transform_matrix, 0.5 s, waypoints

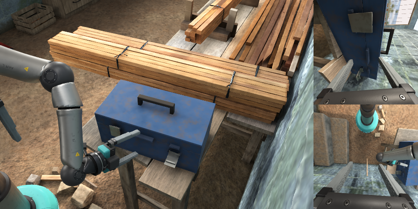R 401 18 425, 0 0 -100, 0 100 0, 80. L 488 338 135, 26 92 -30, -6 33 94, 80. Camera 817 -65 831, -37 61 -70, 86 51 -1
right matrix: -1.000 0.000 0.001 0.401 0.000 1.000 0.000 0.018 -0.001 0.000 -1.000 0.425; gripper: 0.080
left matrix: -0.963 -0.060 0.262 0.488 0.230 0.326 0.917 0.338 -0.140 0.943 -0.300 0.135; gripper: 0.080

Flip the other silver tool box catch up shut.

right matrix: -1.000 0.000 0.000 0.401 0.000 1.000 0.000 0.018 0.000 0.000 -1.000 0.425
left matrix: -0.916 -0.054 0.398 0.588 0.360 0.330 0.873 0.355 -0.178 0.942 -0.283 0.111
